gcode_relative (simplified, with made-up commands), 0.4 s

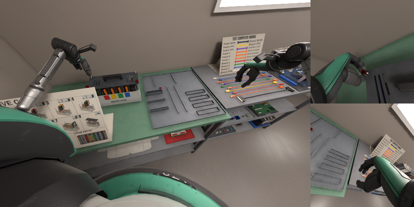R 609 -274 236, 0 -1 -100, 96 27 -1, 28, tips 15 25 124, 24 68 125, 7 68 125, -10 40 66, -21 39 60. L 501 578 200, 0 2 -100, -72 -70 -1, 10, tips 15 -35 124, 23 -60 125, 6 -61 125, -10 -43 56, -22 -42 51. Base. Head 17 49. Camera 86 22 571, 61 19 -77, 28 -96 -1

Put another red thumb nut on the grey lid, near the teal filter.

T2 G91 G1 X2.0 Y-0.9 Z-6.0 A0.0 B0.0 C0.0 S0.0
